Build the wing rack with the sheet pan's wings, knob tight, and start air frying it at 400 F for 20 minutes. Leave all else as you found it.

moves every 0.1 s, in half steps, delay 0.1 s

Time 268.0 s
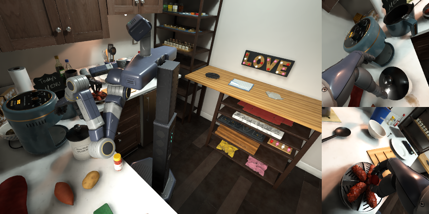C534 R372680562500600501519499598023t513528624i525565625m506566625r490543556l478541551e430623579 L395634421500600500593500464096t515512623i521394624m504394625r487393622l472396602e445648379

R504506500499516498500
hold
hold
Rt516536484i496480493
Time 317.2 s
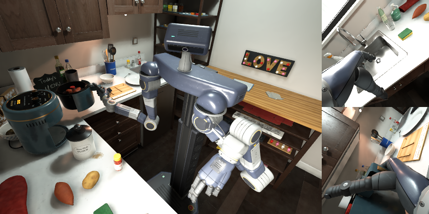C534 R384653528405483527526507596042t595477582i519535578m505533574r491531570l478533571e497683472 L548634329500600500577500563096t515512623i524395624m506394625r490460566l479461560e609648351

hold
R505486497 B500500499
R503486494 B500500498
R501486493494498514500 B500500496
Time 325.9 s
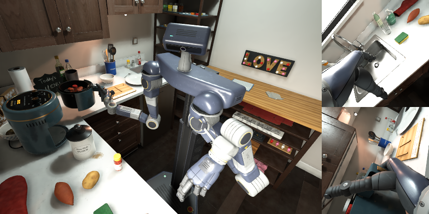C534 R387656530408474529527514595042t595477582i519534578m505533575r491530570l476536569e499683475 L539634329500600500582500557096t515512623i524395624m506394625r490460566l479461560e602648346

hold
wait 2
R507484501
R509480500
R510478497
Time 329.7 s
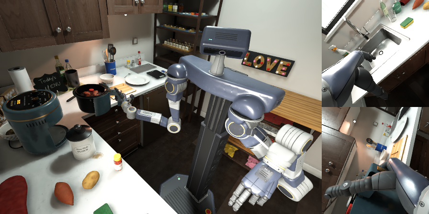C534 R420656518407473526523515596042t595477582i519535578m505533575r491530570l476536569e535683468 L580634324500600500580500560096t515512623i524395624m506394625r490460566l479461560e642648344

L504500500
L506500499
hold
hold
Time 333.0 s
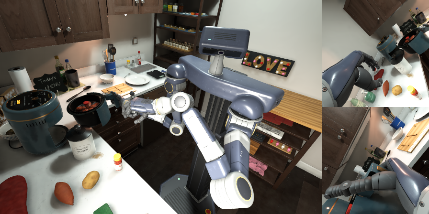C534 R414656501402489482482505598042t595477582i519535578m505533575r491530570l476536569e540682461 L474607389451587507582549471026t515476624i524437626m506433625r490460566l479461560e554614321

L436498559t500496500i500506500m500505500e431480546
L455498542t500496500i500506500m500505500e452482537
L475498525t500496500i500506500m500505500
L491498509t500496500i500506500m500505500
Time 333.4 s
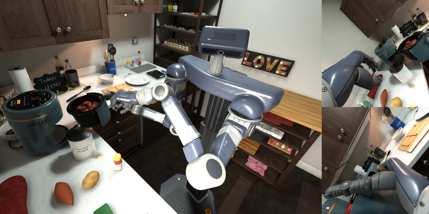C534 R414656501402489482482505598042t595477582i519535578m505533575r491530570l476536569e541681461 L460607401451587507582549471015t515471624i524444626m506439625r490460566l479461560e543610329

Lt500495500m500505500
Lt500495500i500503499m500505500
Lt499495500m500505500
Lt499495500m500505500
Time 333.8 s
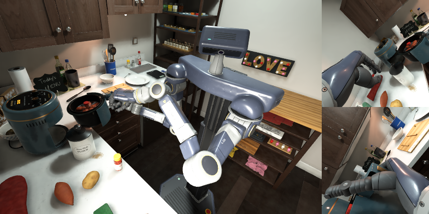C534 R414656501402488482481504598042t595477582i519535578m505533575r491530570l476536569e541681461 L459607402451587507582549472004t516466624i524450625m506445626r490460566l479461560e543610329

Lt500495500
L508496498t500495500
L512496496t500495500
L513496495t500499499m500501499
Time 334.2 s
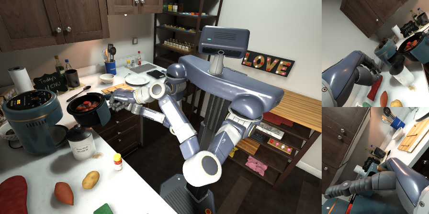C534 R414656501402488482482505598042t595477582i519535578m505533575r491530570l476536569e541681461 L459607402451587507582549472000t515461624i524449625m506449626r490460566l479461560e543610329

L510498497t501490496i498505498m499506497r500500499l500500498
R508478502487500509500 Lt503477489i496512495m499512493r500500497l500500497
L506498499t503473487i496514494m499513492l501500497
Lt502482493i498509497m499508496r500500497l501499497
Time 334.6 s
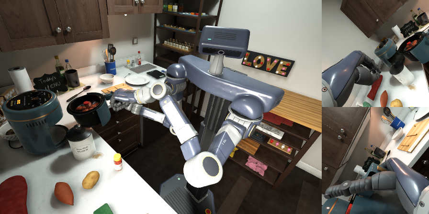C534 R414656501402489482482505598042t595477582i519535578m505533575r491530570l476536569e541681461 L460607402451587507582549472000t515457623i523451625m507451624r490460564l479461558e543610329

Lt501492497i499504498m498503498r500500497
Lt500501500i499500500m500499501r500500497l500500498
Lr500500497l500500498
R506482503 Li500501500r500499498
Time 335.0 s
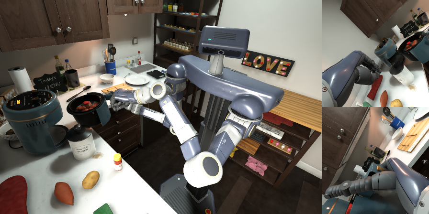C534 R414656501402489482482505598042t595477582i519535578m505533575r491530570l476536569e541681461 L460607401451587507582549472000t515458623i524450625m505451625r490460561l479461555e543610329

R497488504 Ll500499499
R488496504490500507500 Lr499498500
R486500503491500505500
R488500504 Ll500500501
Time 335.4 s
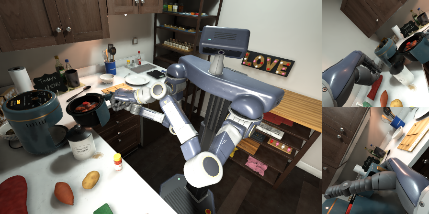C534 R412658501402490482482505598042t595477582i519535578m505533575r491530570l476536569e538682463 L460607401451587507582549472000t515459623i524450626m505450625r490459560l479460554e543610329

R495492503489498508500
Lt500497500i499502499m501501499
hold
R509480500
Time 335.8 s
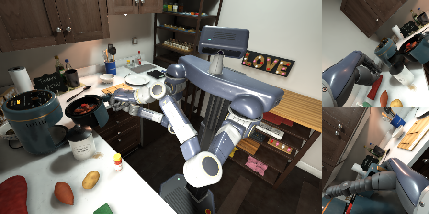C534 R409660502402492481481504598042t595477582i519535578m505533575r491530570l476536569e537682464 L460607402451587507582549472000t515459624i524450625m506450625r490458560l478460555e543610329

hold
R505480502
R494482494
R485482485
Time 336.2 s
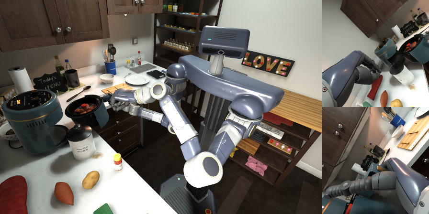C534 R409660501402492482481505598042t595477582i519535578m505533575r491530570l476536569e537682465 L460607401451587507582549472000t515458624i524450625m507450625r490458560l478460555e543610329

R478484480
R475484479
R474484477
R475484479
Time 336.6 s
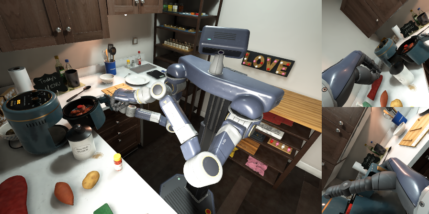C534 R402661497402492481481504598042t595477582i519535578m505533575r491530570l476536569e532682471 L460607401451587507582549472000t515458624i524450625m507450625r490458560l478460555e543610329

R475486479
R478486480
R478490480486502512500
R479498482483502516500
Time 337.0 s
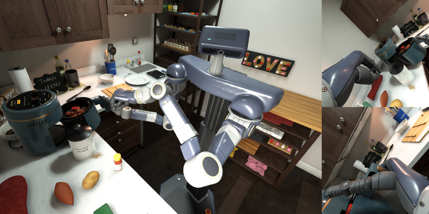C534 R396661492402491482481505598042t595477582i519535578m505533575r491530570l476536569e526682475 L460607401451587507582549472000t515458624i524450625m507450625r490458560l478460555e543610329

R479504482483500518500
R480506483481500519500
R485504485483500518500
R490500490484500517500
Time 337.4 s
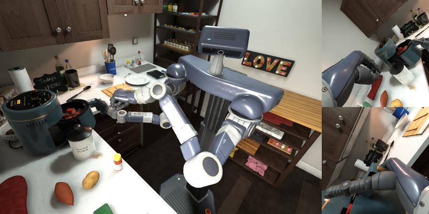C534 R390665488403485482481507598042t595477582i519535578m505533575r491530570l476536569e520681478 L460607401451587507582549472000t515458624i524450625m507450625r490458560l478460555e543610329

R497492495
hold
hold
R507486501
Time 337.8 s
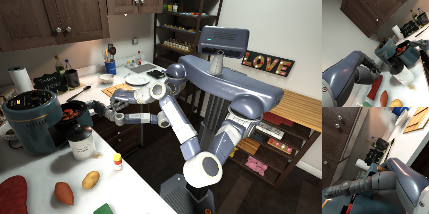C534 R388666487403482482481508598042t595477582i519535578m505533575r491530570l476536569e519681479 L460607401451587507582549472000t515458624i524450625m507450625r490458560l478460555e543610329

hold
Lt500498499m499501500
R501486497
R493492490
R481498481490500507500 Lt500497499m500502499
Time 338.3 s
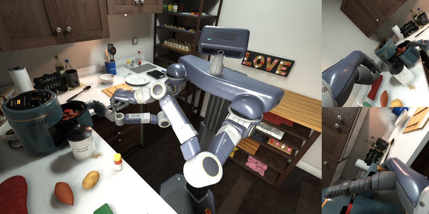C534 R387667486403482483481508598042t595477582i519535578m505533575r491530570l476536569e517681479 L460607402451587507582549472000t515458624i524450625m506450625r490458560l478460555e543610329

R469506471491500505500
R462512466493498504500e445484516
R459512465496498500500e443482512
R458506468498500496500e443480503
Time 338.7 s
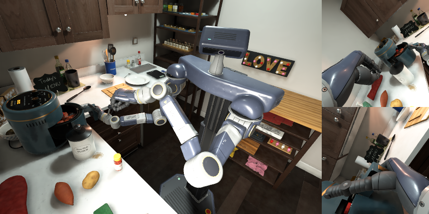C534 R378671480403484482480507598043t595477582i519535576m505533573r491531569l476536569e507678482 L460607401451587507582549472000t515458624i524450625m506450625r490458560l478460555e543610329

R459506465499500494500t500500501l501501499e444478496
R458504468501502493500l501502499e445476491
R457506466502502490500t499499500l501502499e446474488
R458508468502500490500t498492496r500501496l501502499e450474486
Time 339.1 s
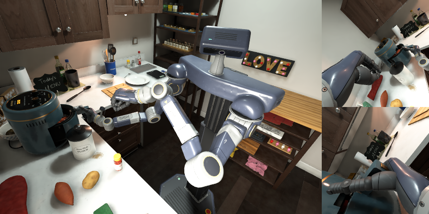C534 R369672473402492482481504598038t596482586i520536572m505534570r491531567l476537569e495673481 L461606402450587507582549472000t515458624i524450625m506450625r490458560l478460555e543610329

R465508473502500492500t498492495r500502496e458478484
R476506481502500495500t499494496i500501497l500502498e470482486
R488506490
hold
